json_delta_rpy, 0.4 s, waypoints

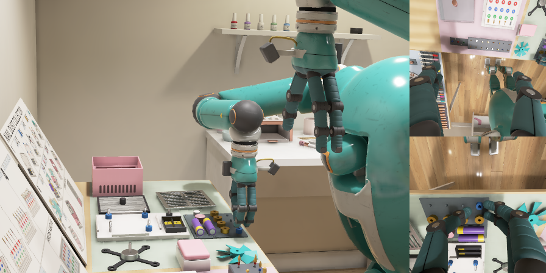R 351 -82 38, 1 -1 -100, 0 100 -1, 21, tips 0 -19 145, 12 18 146, -12 18 146. L 383 302 319, 0 0 -100, 0 -100 0, 126, tips 0 75 145, 12 -74 147, -12 -74 147. Base. Camera 746 1070 481, -25 -95 -21, -97 25 4

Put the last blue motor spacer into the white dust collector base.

{"right": {"position": {"x": -0.1, "y": 0.0, "z": -21.4}, "thumb": {"thumb_x": 0.0, "thumb_y": -0.1, "thumb_z": 0.0}, "index": {"index_x": 0.0, "index_y": 0.6, "index_z": 0.0}, "middle": {"middle_x": 0.0, "middle_y": 0.6, "middle_z": 0.1}}, "base": {"forward": 0.0, "left": -0.1, "turn_left": 0.0}}
